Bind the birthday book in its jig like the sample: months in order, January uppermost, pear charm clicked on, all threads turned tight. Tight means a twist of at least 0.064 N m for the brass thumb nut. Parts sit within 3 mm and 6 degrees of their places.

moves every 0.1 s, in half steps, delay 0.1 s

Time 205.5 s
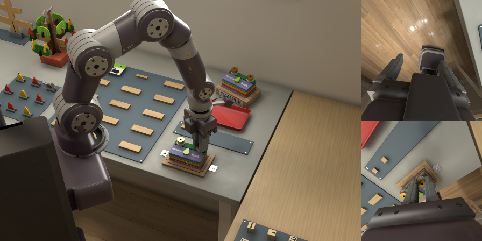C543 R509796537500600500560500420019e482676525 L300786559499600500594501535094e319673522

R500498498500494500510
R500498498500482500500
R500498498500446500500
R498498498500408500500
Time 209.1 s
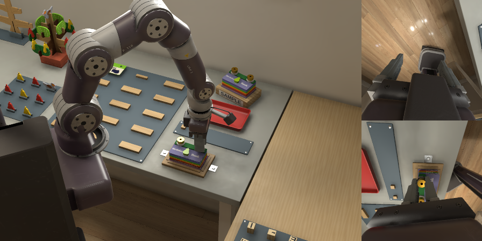C543 R509796537500600500473500404020e482676525 L300786559499600500594501535094e319673522

R498498498502612500500
R498498498502614500500
R498500498500614500500
R500500498500616500500
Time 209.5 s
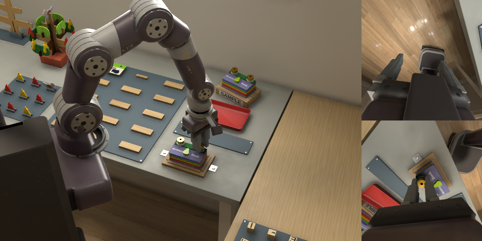C543 R509796537500600500413500451019e481676525 L300786559499600500594501535094e319673522

R498500498502616500500
R498500498502614500500
R498500498500614502500
R498498498500614502500
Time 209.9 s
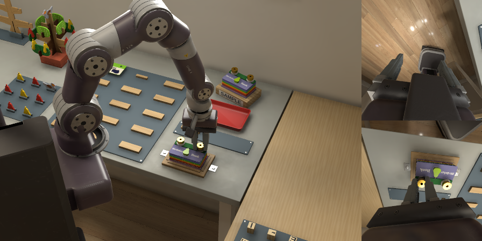C543 R509796537501600500405501532019e482676525 L300786559499600500594501535094e319673522

R498498498502616500500
R498500498502616500500
R500500498502616500500
R500500498502616502500
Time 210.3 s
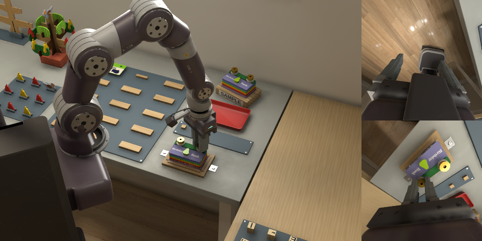C543 R509796537500600500460500592019e482676525 L300786559499600500594501535094e319673522

R498498498502616500500
R498498498502616500500
R500500498502614500500
R500500498500614500500
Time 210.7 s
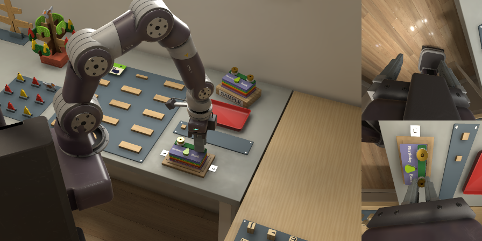C543 R509796537500600500541500591019e482676525 L300786559499600500594501535094e319673522

R498500498500614500500
R498498498502614500500
R498498498502616500500
R498500498500614500500
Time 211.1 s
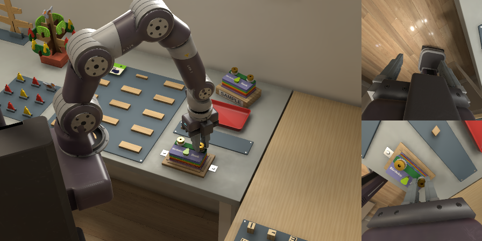C543 R509797537500600500595500531019e482676525 L300786559499600500594501535094e319673522

R498500498500614500500
R498498498502616500500
R498498498502616500500
R498500498500608500500
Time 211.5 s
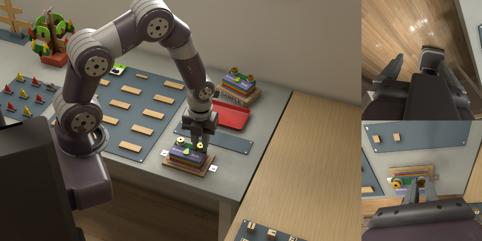C543 R509797537500600500587500451019e482676525 L300786559499600500594501535094e319673522

R498500498500568500500
R498498498500526500500
hold
hold
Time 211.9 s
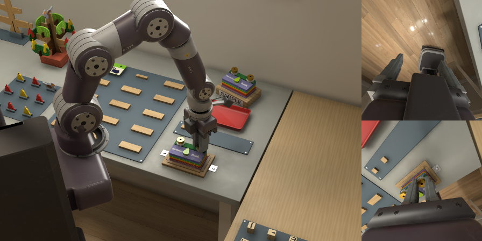C543 R509797537500600500560500420019e482676525 L300786559499600500594501535094e319673522

R498498498500494500510
R498498498500482500500
R500498498500450500500
R500498498500416500500
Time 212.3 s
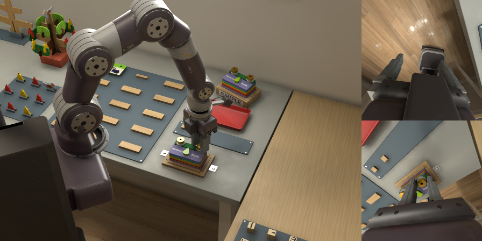C543 R509797537500600499568500426029e482676525 L300786559499600500594501535094e319673522

R500498498500398500500
R500498498500396500500
R500498498500396500500
R498498498500396500500
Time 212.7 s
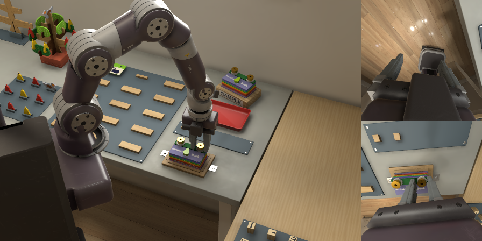C543 R509797537500600499599500489029e482676525 L300786559499600500594501535094e319673522

R498498500500396500500
R500498500500394500500
R500500498500396500500
R500500498500396500500
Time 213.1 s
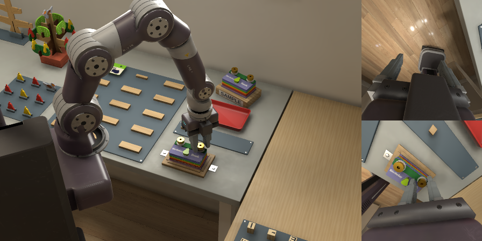C543 R509797537500600499573500568029e482676525 L300786559499600500594501535094e319673522

R498498498500396500500
R498498498500396500500
R500498498500396500500
R500498498500396500500
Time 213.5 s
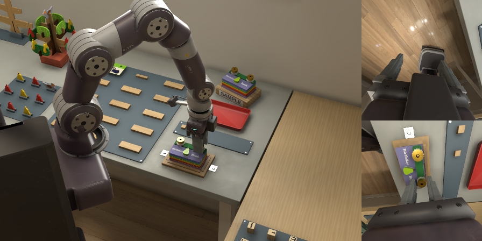C543 R509797537500600500517500599029e482676525 L300786559499600500594501535094e319673522

R500498498500396500500
R498498498500396500500
R498498498500396498500
R498498498500396498500
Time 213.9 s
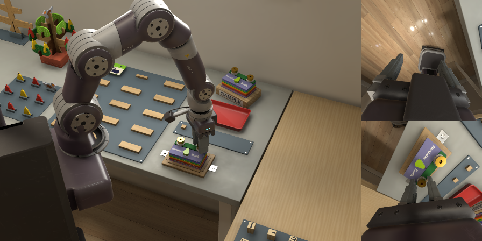C543 R509797537500600500437500577029e482676525 L300786559499600500594501535094e319673522

R500498498500396500500
R500498498498400500500
R500498498500428500500
R498498500500460500486
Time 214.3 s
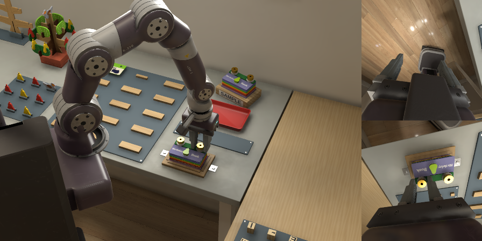C543 R509797537500600500402500521029e482676525 L300786559499600500594501535094e319673522

R498498498500484498500
R498498498500498498500
R500498498500510500500
R500498498500524500494
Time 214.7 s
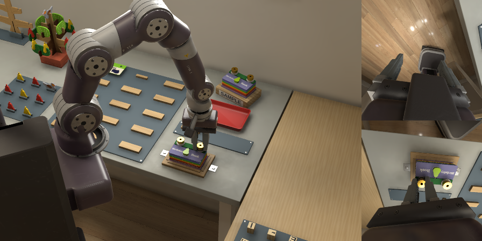C543 R509797537500600500401500517020e482676525 L300786559499600500594501535094e319673522

R500498498500556500500
R498498498500586500500
R498498498502604500500
R498498498502606500500
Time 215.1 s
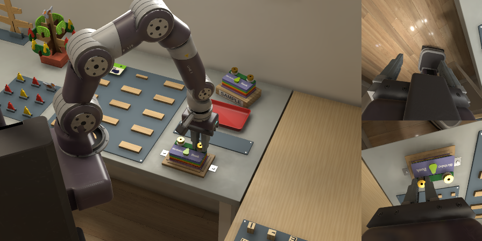C543 R509797537500600500418500558019e482676525 L300786559499600500594501535094e319673522

R500498498500606500500
R500498498500608502500
R498498498502608500500
R498498498502606500500
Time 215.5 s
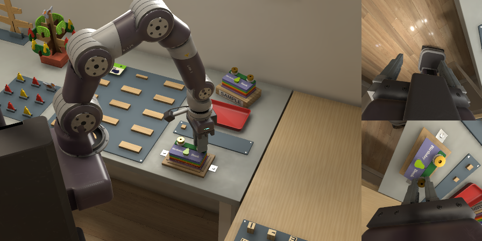C543 R510797537500600499482501598019e482676525 L300786559499600500594501535094e319673522

R498498498502606500500
R498500498502606500500
R498500498500608500500
R498500498500606500500
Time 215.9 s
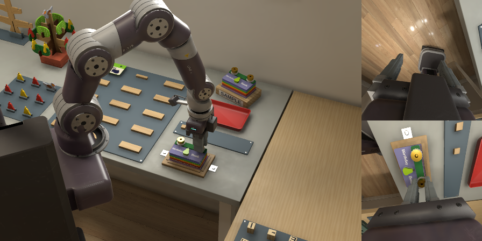C543 R509797537500600500556500583019e482676525 L300786559499600500594501535094e319673522

R498498498502594500500
R498498498502578500500
R498498498500564500500
R498500498500552500500
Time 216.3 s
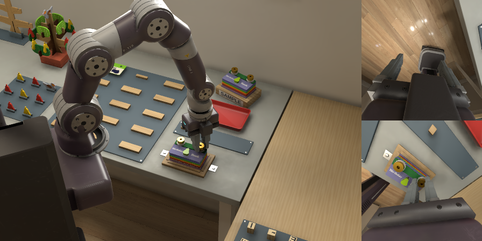C543 R509797537500600500594500533019e482676525 L300786559499600500594501535094e319673522

R498500498500540500500
R498498498500528500500
hold
R498498498500506500500
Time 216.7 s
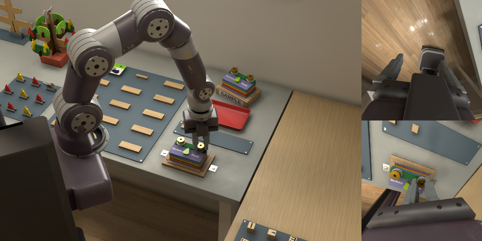C543 R510797537500600499600500508019e482676525 L300786559499600500594501535094e319673522

hold
hold
R498498498502500500516
hold
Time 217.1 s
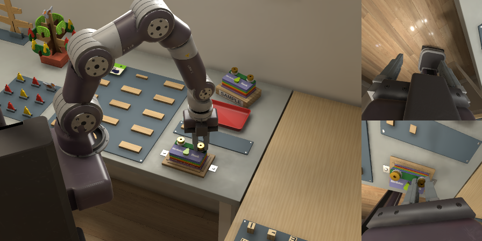C543 R509797537500600500600500507021e482676525 L300786559499600500594501535094e319673522

hold
hold
hold
R500488498
R498474498
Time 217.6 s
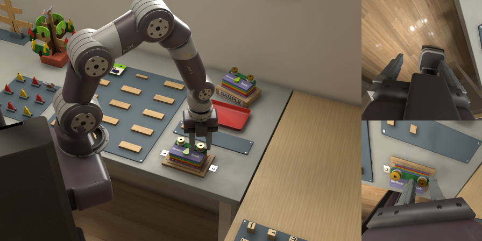C543 R509797537499600500600501507035e482676525 L300786559499600500594501535094e319673522

R494450498
R486430495500500500524
R466418489
R449418484
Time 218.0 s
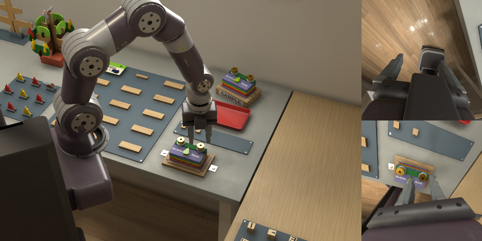C543 R507783536500600500600500507059e472666521 L300786559499600500594501535094e319673522

R439428483
R441440484
R457458486
R472474491
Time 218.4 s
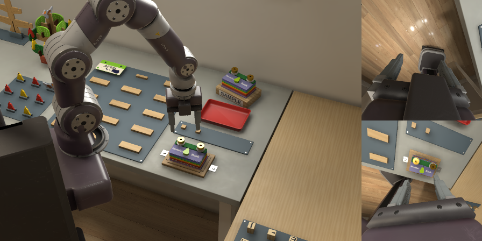C543 R495771533501600500600499507059e457657515 L299786559500600500594501535094e319673522

R488488496
R496496498
hold
hold
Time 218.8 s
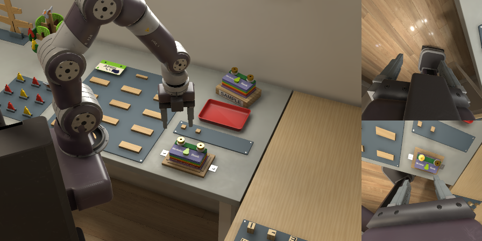C543 R494769533500600500600500507059e455657515 L300786559499600500594501535094e319673522

hold
hold
hold
hold
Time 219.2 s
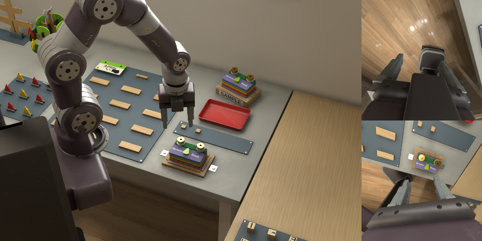C543 R494769533500600500600500507059e455657515 L300786559499600500594501535094e319673522

hold
hold
hold
hold
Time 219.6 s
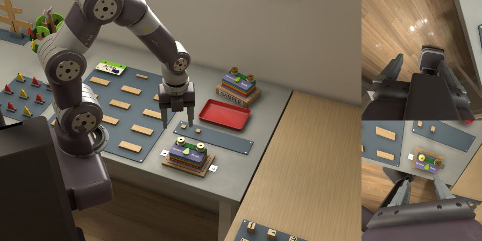C543 R494769533500600500600500507059e455657515 L300786559499600500594501535094e319673522

done
